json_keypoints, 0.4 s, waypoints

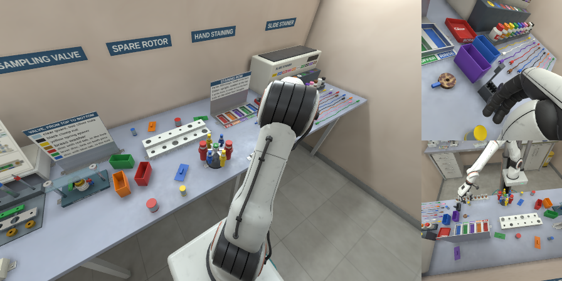R 441 -598 83, 0 0 -100, 34 -94 0, 43, tips 21 34 177, 34 99 178, 8 98 178, -14 57 94, -31 55 84. Base. Head -32 45. Camera 10 111 703, 60 -37 -70, -52 -85 0
{"arm": {"points": [440.6, -598.5, 202.8, 430.1, -568.2, 82.9, 451.4, -627.8, 82.7], "thumb": [21.4, 34.2, 176.6], "index": [34.2, 99.0, 178.4], "middle": [8.5, 98.4, 177.6], "ring": [-13.9, 56.8, 93.9], "little": [-30.8, 55.3, 84.2]}, "base": [0.0, 0.0, 0.000], "head": [-0.551, 0.781]}

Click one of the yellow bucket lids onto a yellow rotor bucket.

{"arm": {"points": [441.4, -598.7, 167.0, 430.9, -568.4, 47.1, 452.1, -628.0, 46.9], "thumb": [20.7, 33.9, 176.6], "index": [34.2, 98.2, 178.4], "ring": [-14.0, 56.8, 94.1], "little": [-30.5, 55.3, 84.1]}, "base": [-0.1, 0.0, 0.000]}
